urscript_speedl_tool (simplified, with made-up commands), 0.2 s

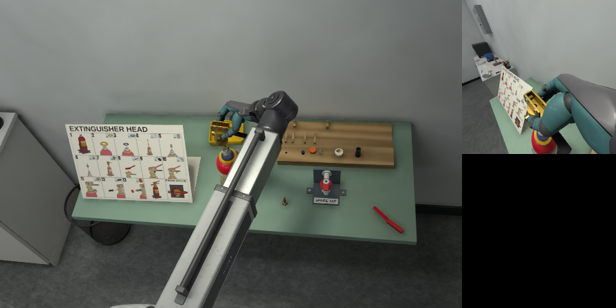R -211 1188 864, -65 71 -28, -39 1 92, 29, tips 15 25 122, 24 68 123, 6 68 122, -8 29 64, -17 31 56. Base. Camera 1557, -13 83 54, 99 15 0

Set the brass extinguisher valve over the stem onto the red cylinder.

speedl(in_tool([-0.043, 0.009, 0.043, 0.15, -0.34, -0.10]), a=5)
rq_move(217)
set_thumb([0.000, 0.000, 0.000])
set_index([0.000, 0.000, 0.000])
set_middle([0.000, 0.000, 0.000])
set_ring([0.000, 0.000, 0.000])
set_little([0.000, 0.000, 0.000])
set_base([0.000, 0.000, 0.00])
